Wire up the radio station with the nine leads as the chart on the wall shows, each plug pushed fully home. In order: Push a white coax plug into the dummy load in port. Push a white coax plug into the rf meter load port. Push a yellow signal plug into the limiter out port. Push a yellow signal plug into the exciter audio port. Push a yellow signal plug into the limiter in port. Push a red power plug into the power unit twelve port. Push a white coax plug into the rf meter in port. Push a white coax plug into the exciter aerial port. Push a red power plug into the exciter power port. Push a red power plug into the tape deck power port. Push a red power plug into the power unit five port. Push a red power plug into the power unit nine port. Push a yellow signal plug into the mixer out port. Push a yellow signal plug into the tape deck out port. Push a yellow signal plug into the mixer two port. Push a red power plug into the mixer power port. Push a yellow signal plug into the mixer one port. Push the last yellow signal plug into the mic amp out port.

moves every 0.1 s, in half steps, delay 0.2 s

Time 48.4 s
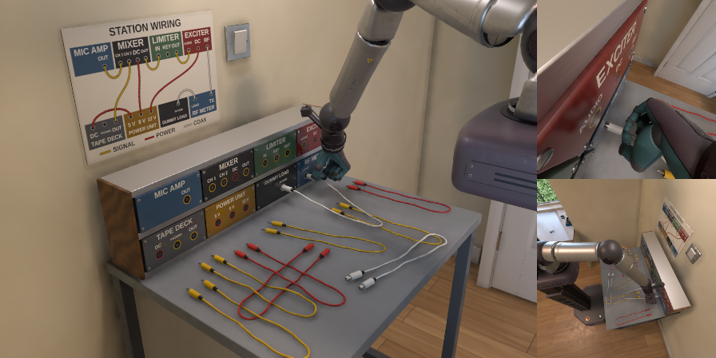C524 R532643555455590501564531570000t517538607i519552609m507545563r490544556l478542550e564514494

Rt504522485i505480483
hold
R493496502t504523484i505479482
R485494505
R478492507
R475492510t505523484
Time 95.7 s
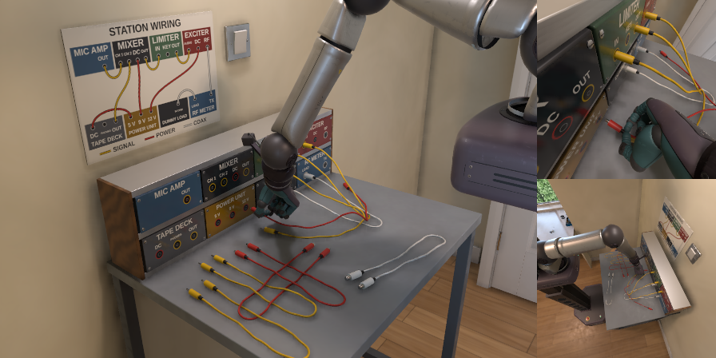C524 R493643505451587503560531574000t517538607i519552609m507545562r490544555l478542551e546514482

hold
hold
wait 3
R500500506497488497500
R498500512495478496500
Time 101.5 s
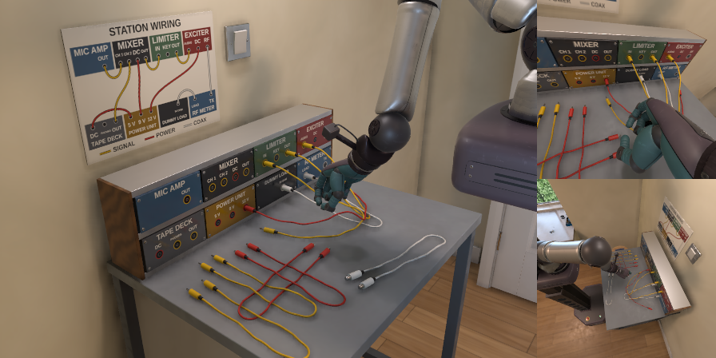C524 R531629476463590477466510594007t518532606i518563608m506544574r490540566l479539559e581504499

R576562423508454509500
R572560428507456511500
R561550441506464508500
R546538455503472505500
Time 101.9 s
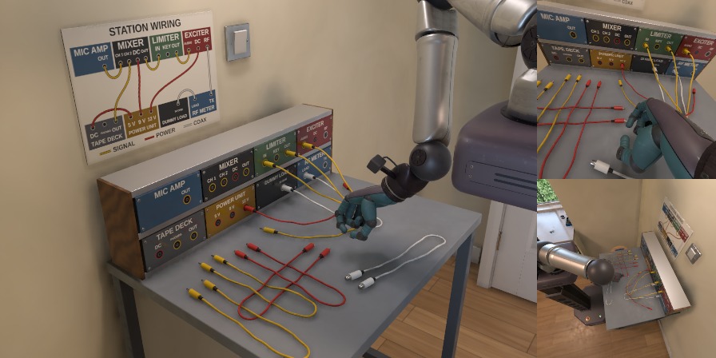C524 R543640463465589472443503582007t518532606i518563608m506544574r490540566l479539559e588521504

R528522474
R514510486
hold
hold
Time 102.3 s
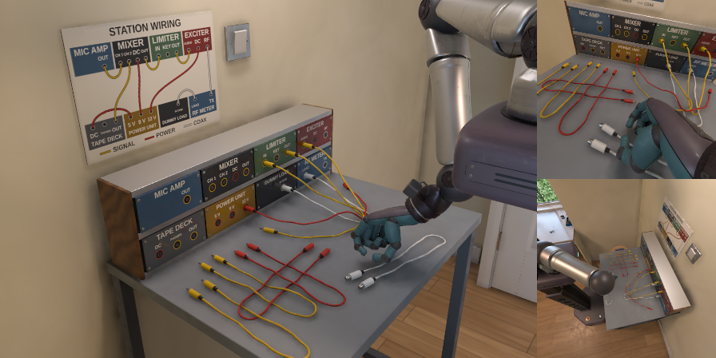C524 R549645458466589469434501575007t518532606i518563608m506544574r490540566l479539559e590529505

hold
hold
hold
R500500497
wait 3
R488510495502498501500
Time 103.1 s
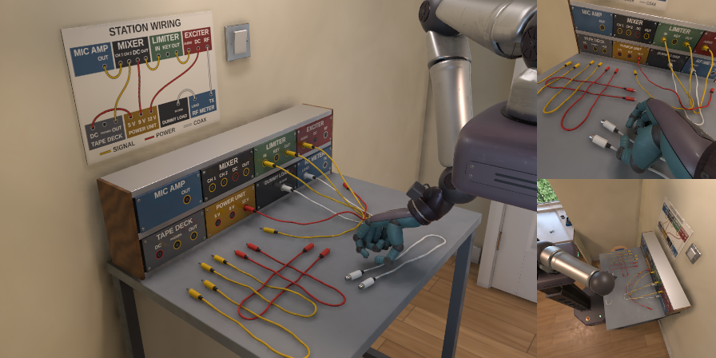C524 R549645457466589469434501575007t518532606i518563608m506544574r490540566l479539559e590529505

R478520492
R475530489
R479534490
R490532494
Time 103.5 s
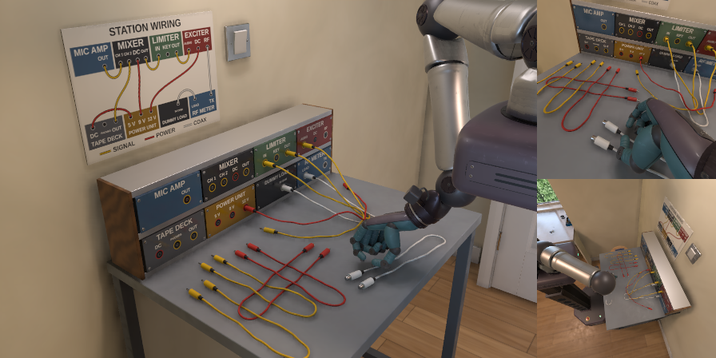C524 R546648456466589469433500574007t518532606i518563608m506544574r490540566l479539559e588532504

R495526496
R500516497
R501508498
hold
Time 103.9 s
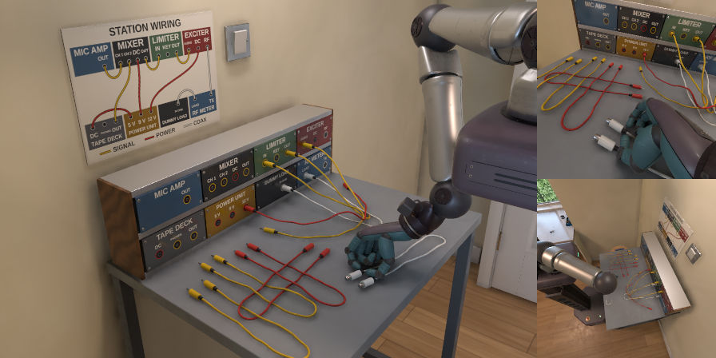C524 R545652456466589469433500574006t518532606i518563608m506544574r490540566l479539559e587537504

Rt500504500i501495500
hold
hold
Rt499503500i500495500
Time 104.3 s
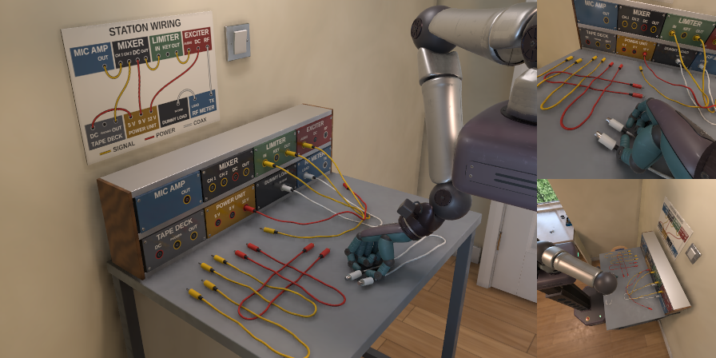C524 R545652456466589469433500574002t518535606i519558608m506544574r490540566l479539559e587537504

Ri500495500
Ri500495500
Rt500501499i501497499
Rt500510494i502489494m500500498r500500498l500500498
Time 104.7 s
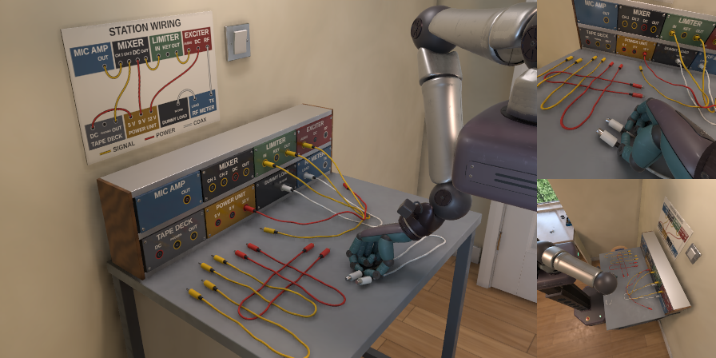C524 R545652456466589469433500574000t518536607i519555608m506544574r490540566l479539559e587537504

Rt502518489i504483488m500500497r500500497
Rt502519488i503483487m500500497l501500497
Rt501514492i501487491m500500497r500500497l501501497
Rt501509496i501491495m500500497r500500497
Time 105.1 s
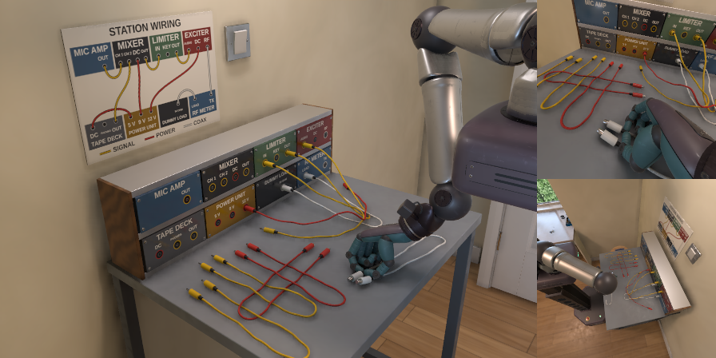C524 R545653456466589469433500574000t518538605i520552607m506544571r490540563l478539557e587537504

R501500498502500501500i501492496m500500497l501501498
Rm500500497r500501497l500500498
Rt501511494i499489493m500500497l500500498
Rt501514492i497488492m500500497r500501497l500500498
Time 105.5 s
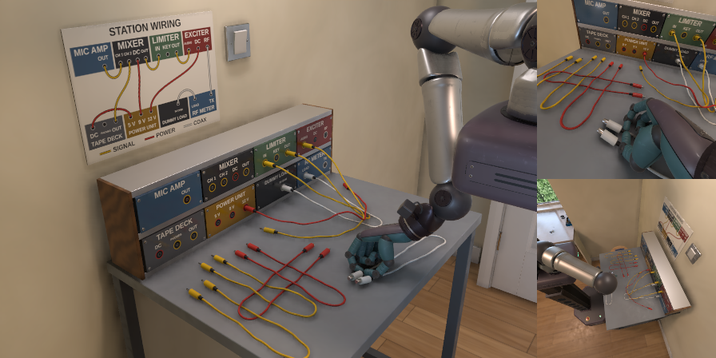C524 R545653456466589470433500574000t518538605i524552608m506544568r490541560l479540554e587537504

Rt502516491i498486490m500500497l500501498
Ri502484489m500500497r500501498
Rt503518489i503483487m500501498l500501499
R502498501t503520487i504481486r500501499l500501499
